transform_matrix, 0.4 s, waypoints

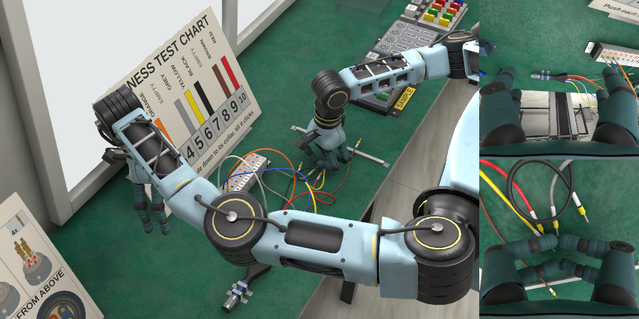R 426 -220 1, -1 -2 -100, 95 -30 0, 0, tips 19 -9 107, 19 7 106, -19 7 106, -19 -7 106. L 561 182 172, -30 -14 -94, 21 -97 8, 112, tips 19 66 131, 19 -66 131, -19 -66 131, -19 66 131. Base. Camera 16 854 1121, 36 -61 -70, -85 -52 1
right matrix: 0.299 0.954 -0.010 0.426 0.954 -0.299 -0.025 -0.220 -0.027 -0.002 -1.000 0.001; gripper: 0.000; thumb: 0.019 -0.009 0.107; index: 0.019 0.007 0.106; middle: -0.019 0.007 0.106; ring: -0.019 -0.007 0.106
left matrix: 0.929 0.208 -0.305 0.561 0.171 -0.975 -0.142 0.182 -0.327 0.080 -0.942 0.172; gripper: 0.112; thumb: 0.019 0.066 0.131; index: 0.019 -0.066 0.131; middle: -0.019 -0.066 0.131; ring: -0.019 0.066 0.131
base: 0.000 0.000 0.000

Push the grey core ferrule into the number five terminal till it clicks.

right matrix: 0.302 0.953 -0.008 0.426 0.953 -0.302 -0.036 -0.218 -0.037 0.003 -0.999 -0.011; gripper: 0.006; thumb: 0.019 -0.012 0.110; index: 0.019 0.011 0.109; middle: -0.019 0.011 0.109; ring: -0.019 -0.011 0.110
left matrix: 0.929 0.208 -0.305 0.560 0.171 -0.975 -0.142 0.182 -0.327 0.080 -0.942 0.173
base: 0.000 0.000 0.001
